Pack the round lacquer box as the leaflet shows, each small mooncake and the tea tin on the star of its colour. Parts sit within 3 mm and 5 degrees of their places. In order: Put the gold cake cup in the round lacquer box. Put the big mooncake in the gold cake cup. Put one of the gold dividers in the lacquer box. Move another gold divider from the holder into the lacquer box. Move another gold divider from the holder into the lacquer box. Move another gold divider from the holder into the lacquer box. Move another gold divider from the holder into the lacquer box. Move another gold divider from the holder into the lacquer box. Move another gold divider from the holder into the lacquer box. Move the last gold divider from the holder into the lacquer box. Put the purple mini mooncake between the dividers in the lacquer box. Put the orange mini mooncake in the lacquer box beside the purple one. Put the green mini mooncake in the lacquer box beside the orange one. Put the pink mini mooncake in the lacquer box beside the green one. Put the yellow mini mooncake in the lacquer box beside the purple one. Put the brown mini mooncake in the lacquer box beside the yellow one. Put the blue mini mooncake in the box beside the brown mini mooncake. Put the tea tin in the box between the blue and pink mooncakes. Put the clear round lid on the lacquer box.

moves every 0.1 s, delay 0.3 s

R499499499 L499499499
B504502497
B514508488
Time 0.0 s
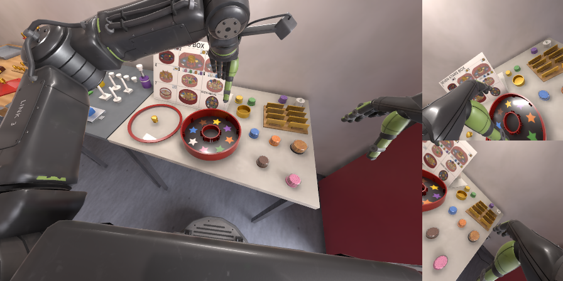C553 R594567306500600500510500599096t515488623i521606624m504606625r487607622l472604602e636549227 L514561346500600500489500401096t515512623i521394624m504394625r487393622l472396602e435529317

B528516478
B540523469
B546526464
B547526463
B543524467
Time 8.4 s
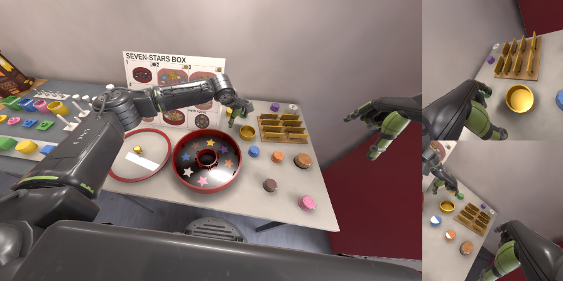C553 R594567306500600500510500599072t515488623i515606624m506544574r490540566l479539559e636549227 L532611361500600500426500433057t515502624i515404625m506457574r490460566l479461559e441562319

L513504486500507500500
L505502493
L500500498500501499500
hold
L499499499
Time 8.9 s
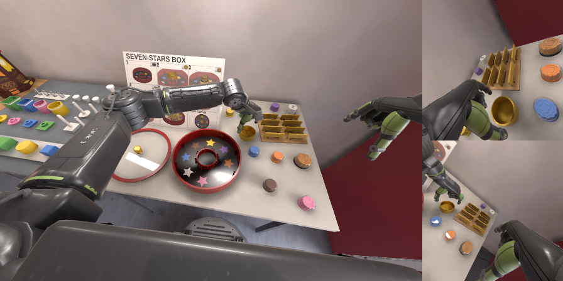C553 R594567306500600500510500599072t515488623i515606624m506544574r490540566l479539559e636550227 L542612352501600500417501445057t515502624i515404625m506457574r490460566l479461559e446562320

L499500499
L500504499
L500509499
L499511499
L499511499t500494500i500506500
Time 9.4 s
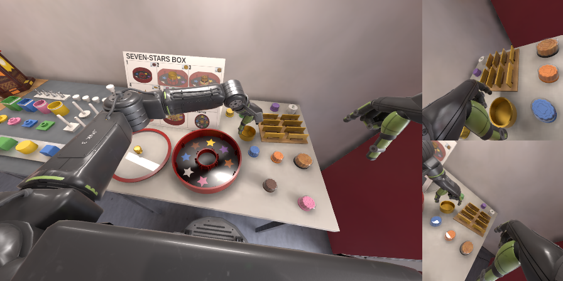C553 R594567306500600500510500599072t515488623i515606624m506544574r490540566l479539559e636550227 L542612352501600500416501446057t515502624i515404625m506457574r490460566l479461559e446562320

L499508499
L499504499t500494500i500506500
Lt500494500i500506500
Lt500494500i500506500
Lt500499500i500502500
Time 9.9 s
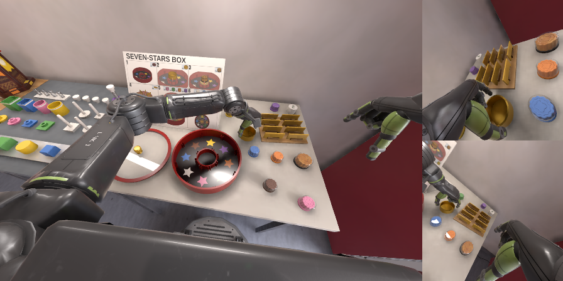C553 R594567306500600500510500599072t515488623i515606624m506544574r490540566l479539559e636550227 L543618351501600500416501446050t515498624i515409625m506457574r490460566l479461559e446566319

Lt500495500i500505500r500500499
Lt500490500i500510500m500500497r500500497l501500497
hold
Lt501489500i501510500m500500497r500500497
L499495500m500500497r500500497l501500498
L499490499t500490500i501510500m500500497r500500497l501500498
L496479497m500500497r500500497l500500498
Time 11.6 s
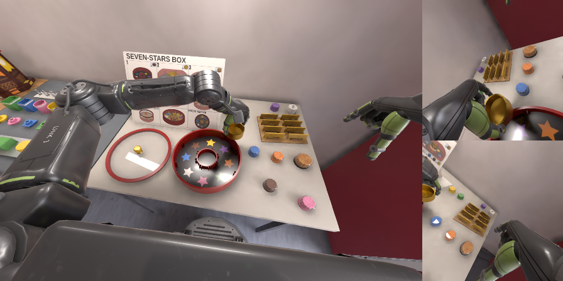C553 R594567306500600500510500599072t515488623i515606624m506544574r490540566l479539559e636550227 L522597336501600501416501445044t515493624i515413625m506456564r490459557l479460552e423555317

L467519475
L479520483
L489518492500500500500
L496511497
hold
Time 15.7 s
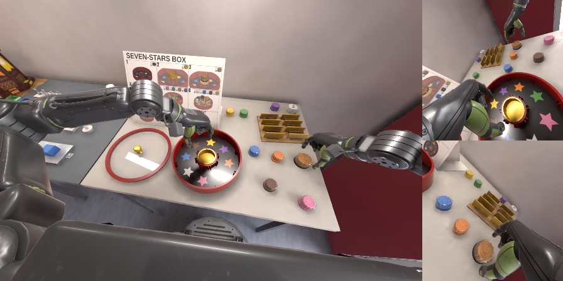C553 R591609317500600500493500600047t515504625i515589626m506544575r490540566l479539559e635539232 L491595324507599492416501445038t515490624i515418625m506457574r490460566l479461560e394555299

L461488535494501496500t500494500i500506500m500500499r500500499l500500499
L462492535494501496500t500501500i500498500m500500501r500500501l500500501
L465496533494501496500t500501500
L470498529494500496500e504499505
L477502521495500497500e505500506
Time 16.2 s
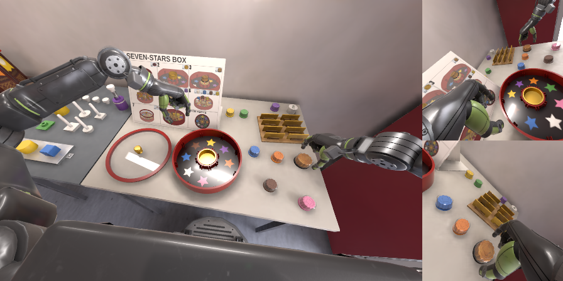C553 R591609317500600500493500600047t515504625i515589626m506544575r490540566l479539559e636539232 L472586343514597481416501445030t515485624i515424625m506457573r490460565l478461559e387553292

L484503514497500498500
L492502506498500499500
hold
hold
hold
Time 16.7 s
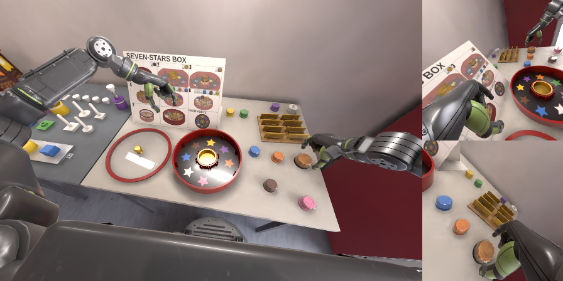C553 R591609317500600500493500600047t515504625i515589626m506544575r490540566l479539559e636539232 L459586355520594472416502445033t515486624i515420625m506457574r490460566l478461560e388554293

hold
hold
R499498499 L501500499
hold
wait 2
R502501502
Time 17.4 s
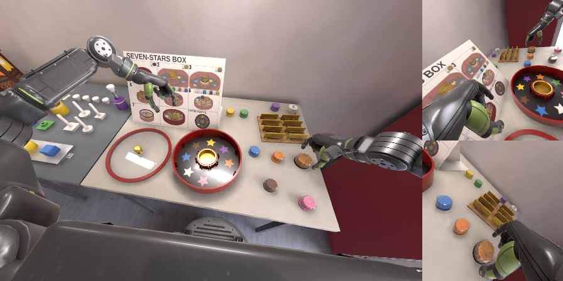C553 R591609317500600500493500600047t515504625i515589626m506544575r490540566l479539559e636539232 L459586355520594471416501445033t515486624i515420625m506457574r490460566l478461560e389554294

R503504504
R502509503500499499500
R500514500t500503500i500497500
R500512499501500500500
R500507498t500503500i500497500
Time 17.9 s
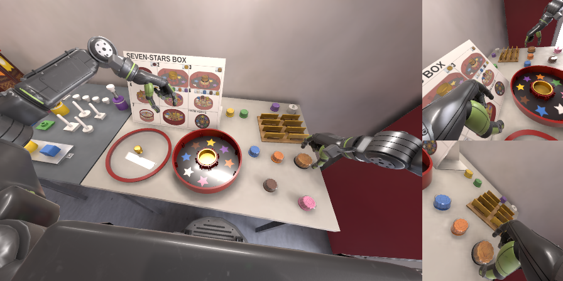C553 R592610318500600500493500600047t515504625i515589626m506544575r490540566l479539559e635538234 L459586355520594471416501445033t515486624i515420625m506457574r490460566l478461560e389554294

R500502499t500503500i500497500
Rt500503500i500497500
Rt500503500i500497500
Rt500503500i500496500
hold
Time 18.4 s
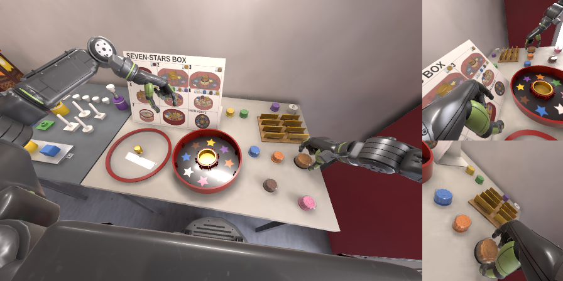C553 R592615318500600501493499600041t515508625i515585626m506544575r490540566l479539559e635538236 L459586355520594471416501445033t515486624i515420625m506457574r490460566l478461560e389554294

Rt500503500i500496500
Rt500503500i500495500
R500495499t500499500i500499500
R500490499t500504499i500496499m500500498r500500498l500500499
R499480499m500500497r500500497l500500498
R499471500t500506499i500495499m500500497l500500497
R499466500t500505500i500495500m500500497r500500497
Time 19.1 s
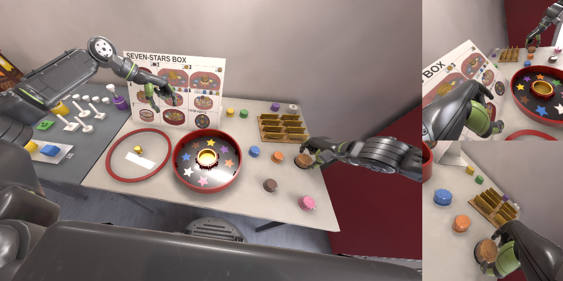C553 R592615318500600501493499600036t515511625i515580626m506544575r490540566l479539559e635538235 L459586355520594471416501445033t515486624i515420625m506457574r490460566l478461560e389554294

R500468499t500504500m500500497r500500497l500501498
R500480499t500504501i500497501m500500503r500500503l500500503
R500493499t500503500i500496500
Rt500504500i500496500
Rt499504500i499495500
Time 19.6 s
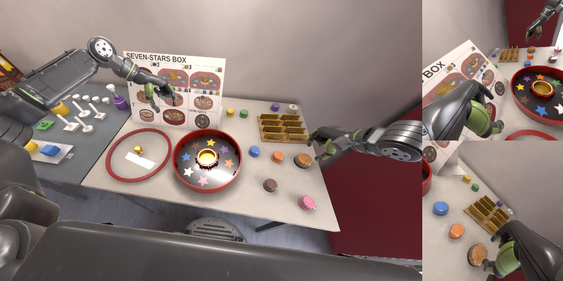C553 R592600318500600501493499600026t515517624i515573625m506544570r491540562l479540556e635537231 L459586355520594471416501445033t515486624i515420625m506457574r490460566l478461560e389554294

Rt499504500i499496500
Rt500504500i500495500
Rt500504500i500494500
Rt500504500i500495500
Rt500504500i501494500
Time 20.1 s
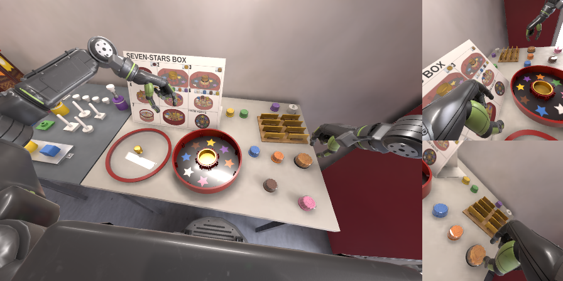C553 R592599318500600501493499600017t515523624i515568626m506544574r491540566l479539559e635536230 L459586355520594471416501445033t515486624i515420625m506457574r490460566l478461560e389554294

Rt500504500i501494500
Rt500504500i501494500
Rt500504500i500494500
Rt500504500i501494500
Rt500504500i501495499
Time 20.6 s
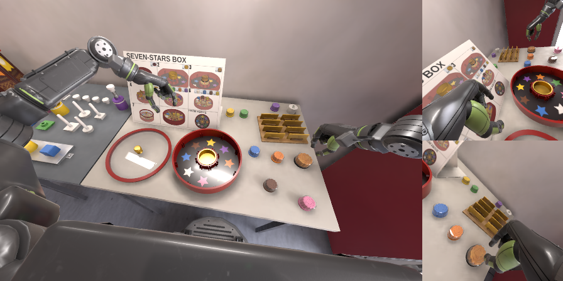C553 R592599318500600501493499600008t515529624i516559626m506544574r491540566l479539559e635536230 L459586355520594471416501445033t515486624i515420625m506457574r490460566l478461560e389554294

Rt500505500
Rt500505500
R500499499t500505500
R503499499500501500500t500505500e501507498
R506500498501502499500t500505500e502519495
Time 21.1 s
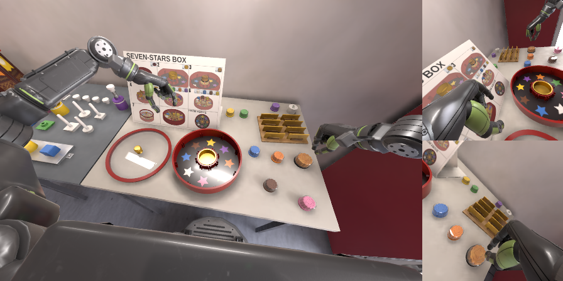C553 R592599318500600501493499600000t515535624i517551625m506544574r491540566l479539559e635536230 L459586355520594471416501445033t515486624i515420625m506457574r490460566l478461560e389554294

R508501498501502499500t500504498i500497499e503528492
R509503497501502499500t500505498i500495499m500500497r500500497l500500498
R507505498e500544493
R503506499m500500497r500500497l501500497e497541498
R499506500m500500497r499500497e494544503
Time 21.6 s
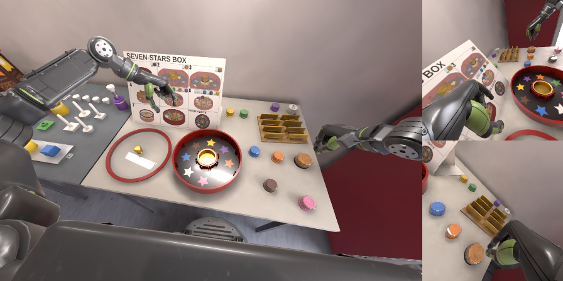C553 R594600318501600501495499600000t515540625i517552625m506544574r491540566l479539559e636544228 L459587355520594471416501445033t515486624i515420625m506457574r490460566l478461560e389554294

R494506501499499500500r499501498l500501498e491547508
R492505502m500500498e490542510
R491503502499498501500r500501499e490534510
R492502502e491525510
R494501501500499500500e494515507
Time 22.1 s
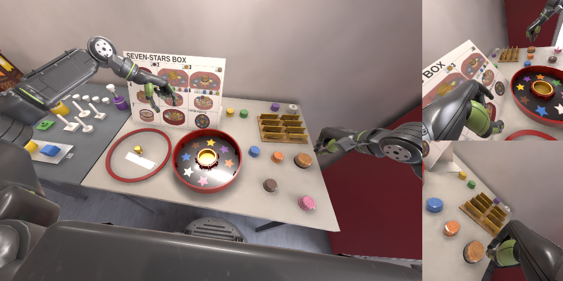C553 R596603318501600501496499600000t515540624i517551625m506544569r490541561l479540556e634569228 L459586355520594471416501445033t515486624i515420625m506457574r490460566l478461560e389554294

R497500500500499500500e497506503
R499499499
Ri501497499
hold
Rt501504499
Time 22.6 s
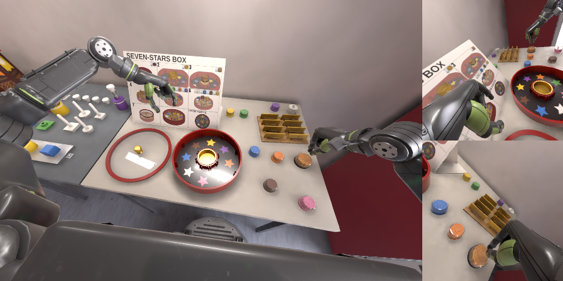C553 R592605319500600500493500600000t515540624i517551625m506544568r490541561l478540555e630581232 L459586355520594471416501445033t515486624i515420625m506457574r490460566l478461560e389554294

Rt500497500i499505501m500500501r500500501
R500500499t500481501i498526503m500500503r500500502l501499502
Rt501472501i498537502m500500505l501499504
R500501498t500469499i499533500m500500505r500500502
Rt500480498i499522497r500500502l500500502
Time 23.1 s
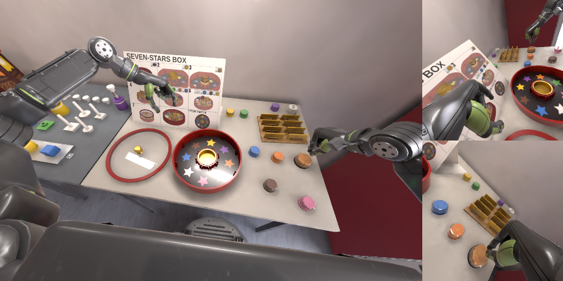C553 R592605319500600500493500600000t515537625i517551625m506544569r490541561l478540555e630581232 L459587355520594471416501445033t515486624i515420625m506457574r490460566l478461560e389554294

R500501499i499513497r500500502l500500501
R500501499i500504498
R499502499t500499500r500499501
R499502499t500501500r500499501
R499502499
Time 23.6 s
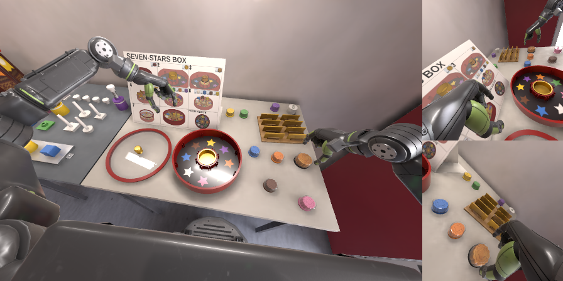C553 R592606319500600500493500600049t515504624i515591626m506544574r490541565l479539559e630581231 L459587355520594471416501445033t515486624i515420625m506457574r490460566l478461560e389554294

R500502499
R500502499500501499500
R500502499
R500501499
R500501499
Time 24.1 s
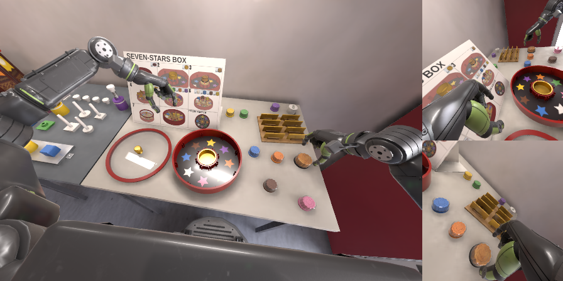C553 R592608319500600500493500600048t515504624i515590625m506544575r490540566l479539559e630582231 L459587355520594471416501445033t515486624i515420625m506457574r490460566l478461560e389554294

R500501499
R499501499
R499501499501500500500
hold
R500500499
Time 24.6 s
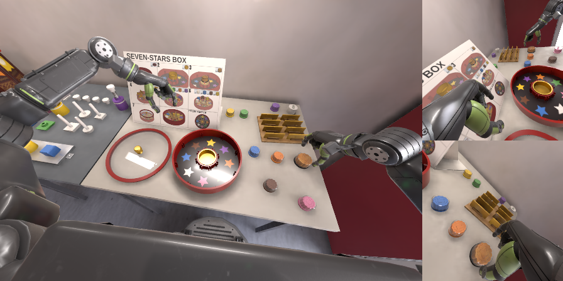C553 R592609318501600500494500600047t515504624i515590625m506544575r490540566l479539559e629583231 L459587355520594471416501445033t515486624i515420625m506457574r490460566l478461560e389554294

R500500499
hold
hold
R501506497
R502512496
R502513497
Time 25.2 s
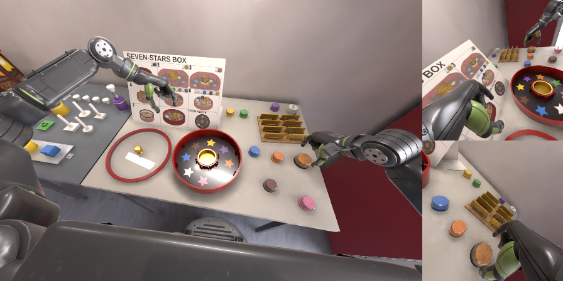C553 R592610319501600501494499600047t515504624i515590625m506544575r490540566l479539559e629583230 L459587355520594471416501445033t515486624i515420625m506457574r490460566l478461560e389554294

R501511499t500507501i500495500
R500507499
R499504499i500495500
Rt500503500i500495500
Ri500495500
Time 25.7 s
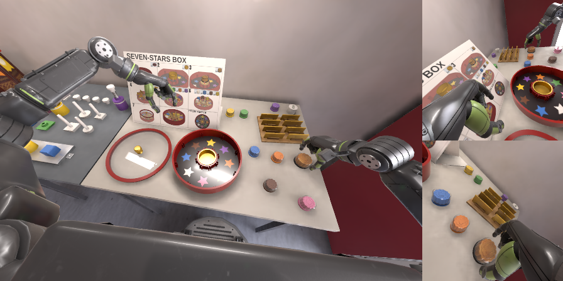C553 R593615318501600501494499600045t515506624i515588625m506544575r490540566l479539559e628585227 L459587355520594471416501445033t515486624i515420625m506457574r490460566l478461560e389554294

Rt500502500i500495500
Rt500503500i500499500
Rt500502500i500497500m500500499
Rt500504500i500495500m500500497r500500498l500500498
Rr500500497
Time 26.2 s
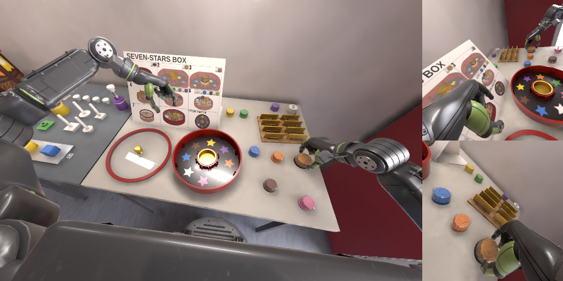C553 R593616318501600501494500600036t515512625i515581625m506544575r490540566l479539559e628585227 L459587355520594471416501445033t515486624i515420625m506457574r490460566l478461560e389554294

R500495499t500505499m500500497r500500497l501500497
R499490499i500495499m500500497r500500497
R494481501m500500497l501501498
R486474504500499500500m500500497r500501498l500501498
R472471508500498500500
R459472511500498500500
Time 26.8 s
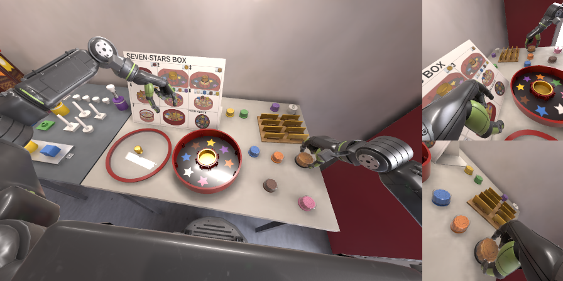C553 R593614318501600500494500600035t515512624i515580625m506544570r490540562l479539556e628584227 L459587355520594471416501445033t515486624i515420625m506457574r490460566l478461560e389554294

R451477511500497500500
R448482510501497500500
R447486508501498500500
R446488505501498500500
R446491503500497500500e468503549
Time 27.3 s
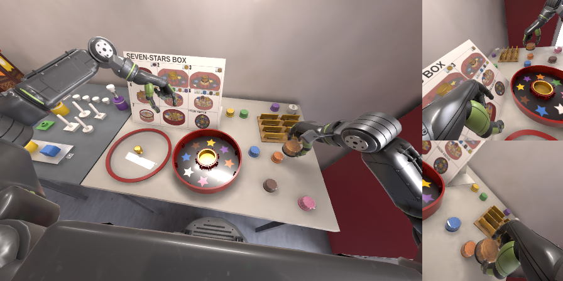C553 R573601322501600500490500600035t515512624i515580625m506544567r490541560l479540555e624588248 L459587355520594471416501445033t515486624i515420625m506457574r490460566l478461560e389554294

R446493502500497500500e475490545
R446495500500497501500e478481542
R446497497500497501500e477477540
R446499494e473476539
R447500493501498501500e471474536
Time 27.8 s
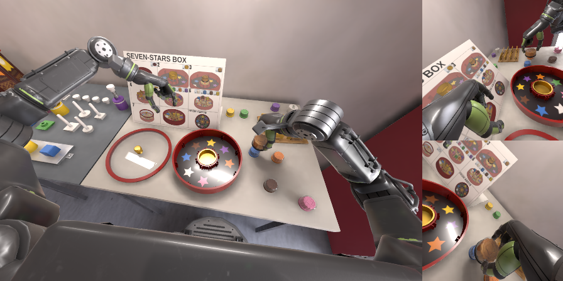C553 R544597325501600501486500599035t515512624i515580625m506544567r490541560l479540555e608591275 L459587354520594471416501445033t515486624i515420625m506457574r490460566l478461560e389554293

R448503491501497501500e468473532
R449505489500497500500e465472530
R454507488500497500500e464479524
R461509489500498501500e466494515 L501499499
R472510491500498501500e476502508
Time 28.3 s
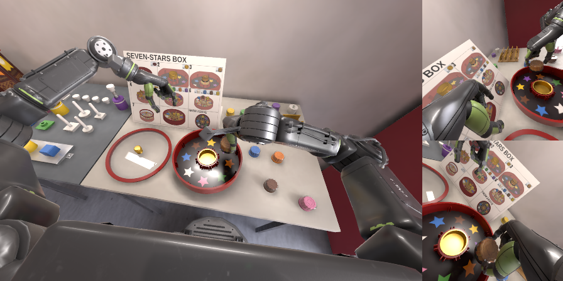C553 R514597322501600501481499598035t515512624i515580625m506544567r490541560l479540555e593577295 L459586354520594471416501445033t515486624i515420625m506457574r490460566l478461560e389554293

R484510494500498501500e487499504
R494507496
hold
hold
hold
